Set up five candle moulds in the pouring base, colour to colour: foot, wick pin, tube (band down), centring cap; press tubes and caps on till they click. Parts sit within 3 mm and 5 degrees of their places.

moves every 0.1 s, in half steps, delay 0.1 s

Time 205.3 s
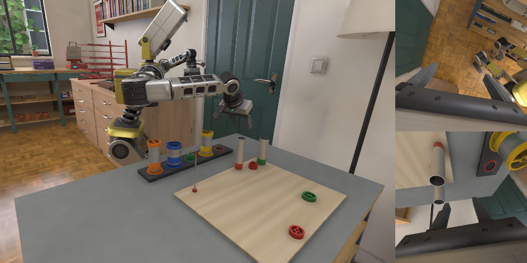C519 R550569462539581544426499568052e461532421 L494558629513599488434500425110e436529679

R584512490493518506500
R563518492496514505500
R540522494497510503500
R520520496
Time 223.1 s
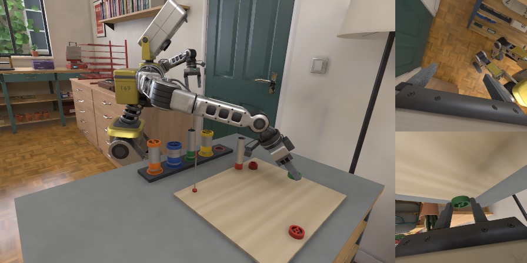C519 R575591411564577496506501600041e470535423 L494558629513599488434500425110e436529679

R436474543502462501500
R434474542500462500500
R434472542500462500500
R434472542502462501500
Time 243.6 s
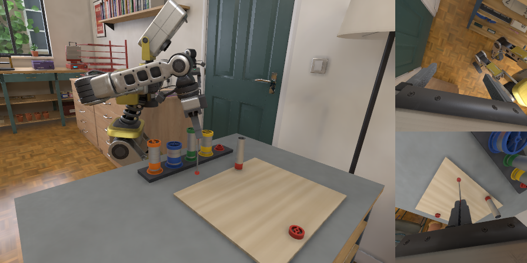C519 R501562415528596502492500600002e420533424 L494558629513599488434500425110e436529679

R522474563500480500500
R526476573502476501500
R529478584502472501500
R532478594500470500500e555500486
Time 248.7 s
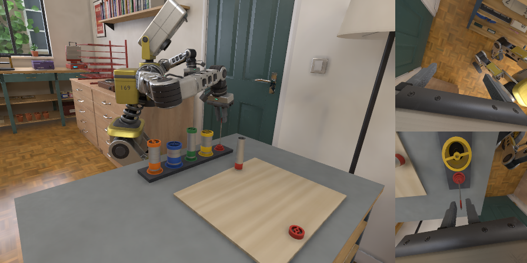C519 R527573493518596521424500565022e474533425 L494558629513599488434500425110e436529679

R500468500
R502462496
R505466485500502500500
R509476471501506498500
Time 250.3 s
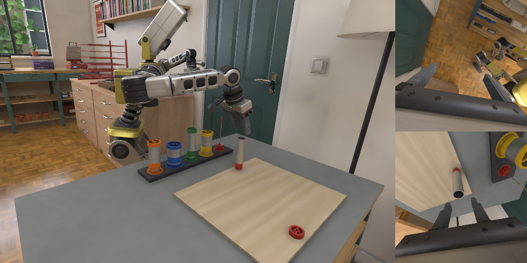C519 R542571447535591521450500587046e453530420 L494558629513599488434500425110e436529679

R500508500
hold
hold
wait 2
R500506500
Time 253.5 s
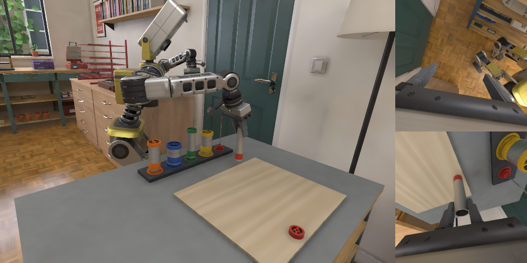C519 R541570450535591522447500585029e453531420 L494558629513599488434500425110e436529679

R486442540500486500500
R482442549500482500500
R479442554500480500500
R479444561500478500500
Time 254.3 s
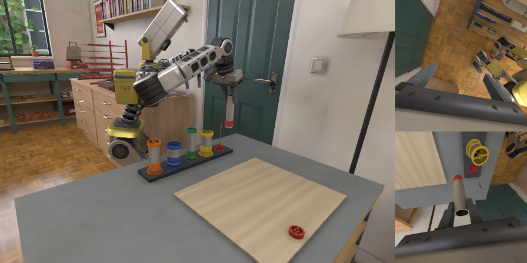C519 R531545476526591531423500564029e466530422 L494558629513599488434500425110e436529679

R477456564500476500500e543482516
R481470551500482500500e537484515
R485484537500486500500
R492498523502492501500
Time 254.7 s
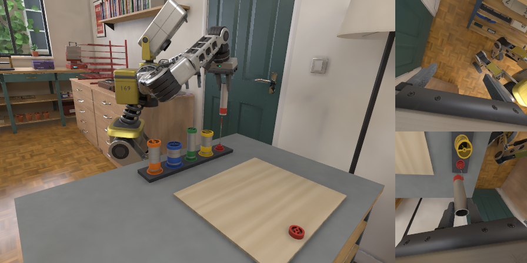C519 R526538488521591534414501552029e473527425 L494558629513599488434500425110e436529679

R497506512502496501500
hold
hold
hold
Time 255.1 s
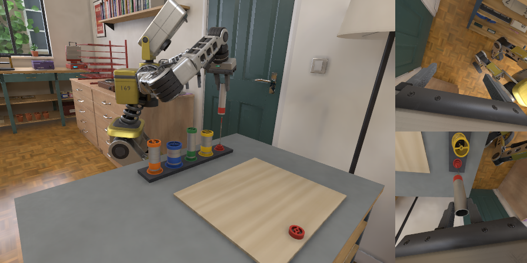C519 R526538489520591535414500550029e474527425 L494558629513599488434500425110e436529679

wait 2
R503502508
R505508518
R508522521
R507538519
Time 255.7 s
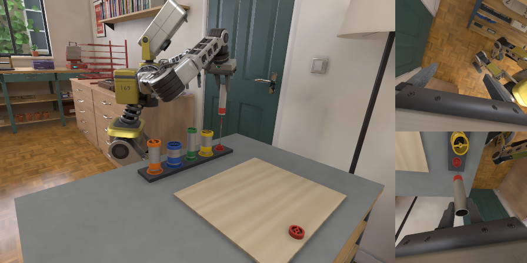C519 R527541492520591535414500550029e475528426 L494558629513599488434500425110e436529679

R504558511
R501578503
R500592500
R500598500
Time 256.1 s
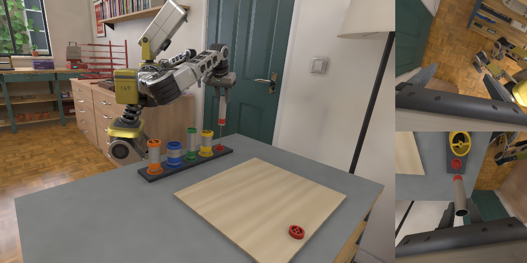C519 R528557494520591535414500550029e471531424 L494558629513599488434500425110e436529679

R498590499
R498574499
R500554500
R500538500
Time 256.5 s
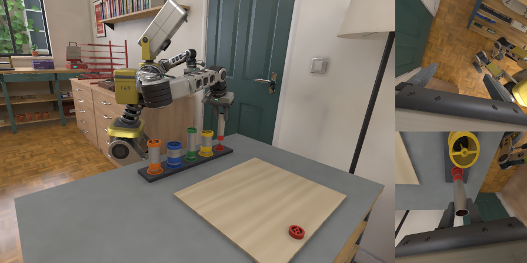C519 R527574494520591535414500550029e467534423 L494558629513599488434500425110e436529679

R500524500
R500516500
R500514500
R500516500
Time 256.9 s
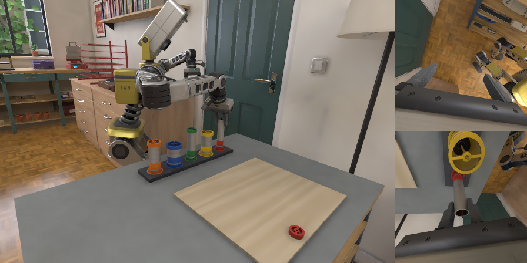C519 R528579494520591535414500550029e466534422 L494558629513599488434500425110e436529679

R500520500
R498528499
R498530499
hold
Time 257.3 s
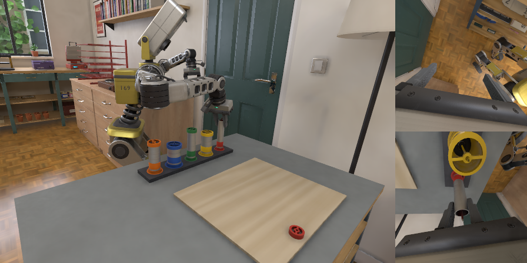C519 R527579494522591536414501550029e466534422 L494558629513598488434500425110e436529679

hold
hold
hold
hold
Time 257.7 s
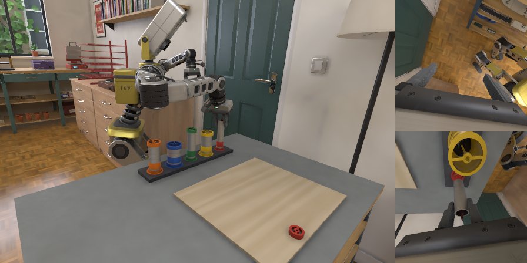C519 R528579494522591536414501550029e466534422 L494558629513598488434500425110e436529679

R500514500
R500504500497500503517
R498502499
hold
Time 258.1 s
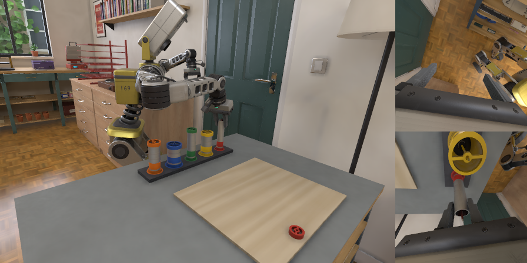C519 R528580494521591535414500550046e466535422 L494558629513599488434500425110e436529679

hold
R502498501
R502490501
R500478500
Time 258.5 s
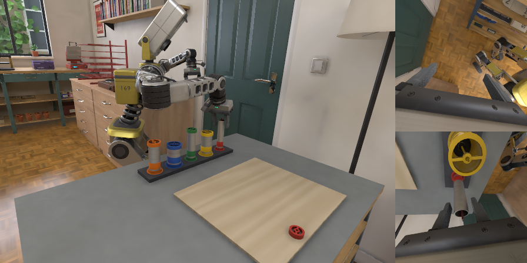C519 R528579494521591535414500550046e467534423 L494557629513599488434500425110e436529679

R500462500
R501450498
R502452496502502501500
R502462490502504501500
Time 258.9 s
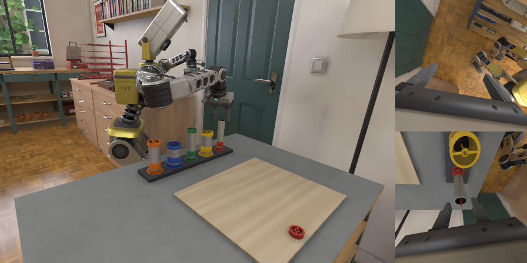C519 R528569493521591535414500551046e467533423 L494558629513599488434500425110e436529679

R509478471501510498500
R515492452501518498500
R520506432503526497500
R524516419504532495506
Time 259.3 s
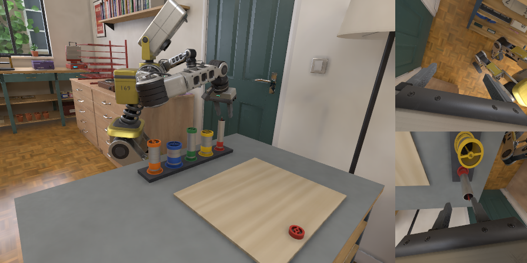C519 R531567483527590534421500562046e461532421 L494558629513599488434500425110e436529679

R526520411503536497500
R527520409503536497500
R527520407504536495500
R528520405503536495500e467498496
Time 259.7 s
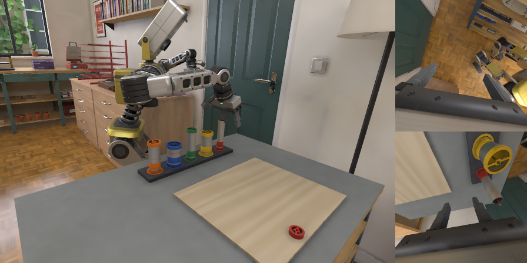C519 R537571463537589528441500581052e450530420 L494558629513599488434500425110e436529679

R528520405503538495500e475504497
R527518407503538495500
R527518404501536494500
R527522404501536494500
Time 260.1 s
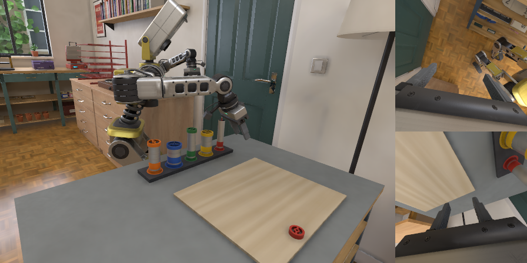C519 R543575442547586517466500594052e446530420 L494558629513599488434500425110e436529679

R527520404501536494500
R526520406501536494500
R526520406501538494500
R525520403501538494500
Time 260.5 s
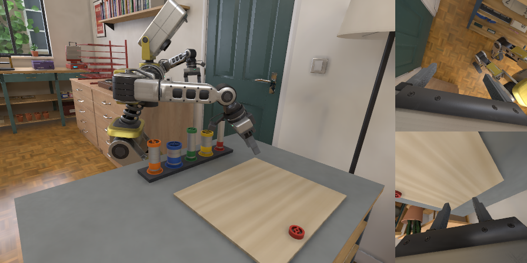C519 R549580421554584504494499600052e447530420 L494558629513599488434500425110e436529679

R525518403498536495500
R524520405498536495500
R525520403498536495500
R525520403498538495500
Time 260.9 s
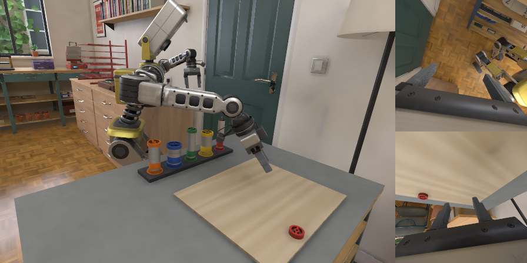C519 R554584399556582488521500598052e453531420 L494558629513599488434500425110e436529679

R525518403496538494500
R524518405496536494500
R522518409496534494500
R521518415496534494500
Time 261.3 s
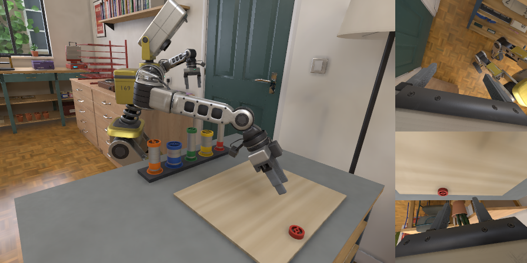C519 R560589378554579471547500588052e464535422 L494558629513599488434500425110e436529679

R518522427497530497500
R515528439497524497500e562518522
R511534457497516497500
R508534473498510499500
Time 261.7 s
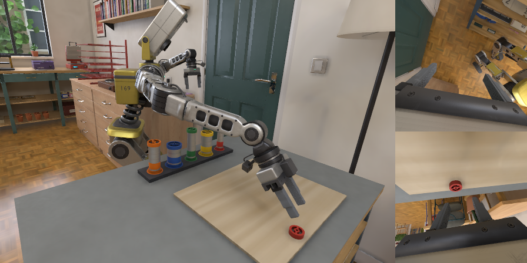C519 R563595364550577460563500578052e476540426 L494558629513599488434500425110e436529679

R503532488
R503520497498502499500
R500510500
hold
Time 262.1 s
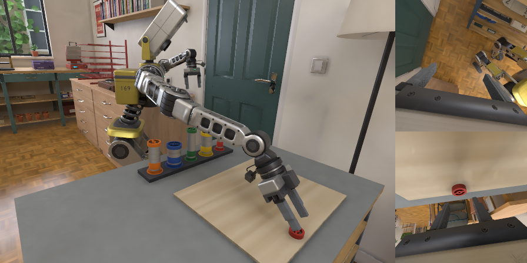C519 R563600363549576458565500576052e480543429 L494558629513599488434500425110e436529679

hold
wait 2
R499506502
R499516502
R499528502
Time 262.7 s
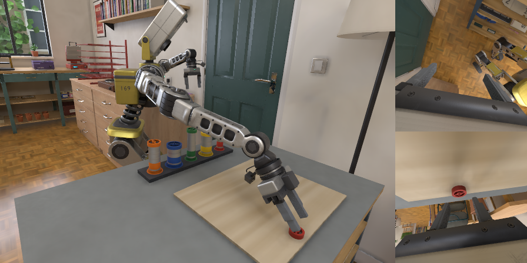C519 R563601363549576458565500576052e480543429 L494558629513599488434500425110e436529679

R502532501
R502526501
R500514500
R500506500
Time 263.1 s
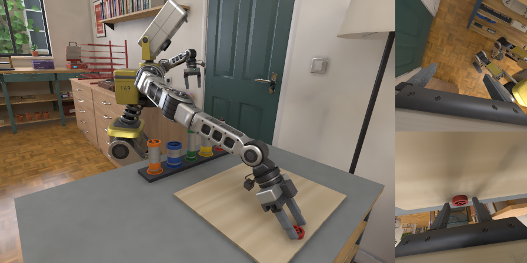C519 R563607363549576458565500576052e482546430 L494558629513599488434500425110e436529679

hold
hold
R500500500500500500460
R500500500500500500460
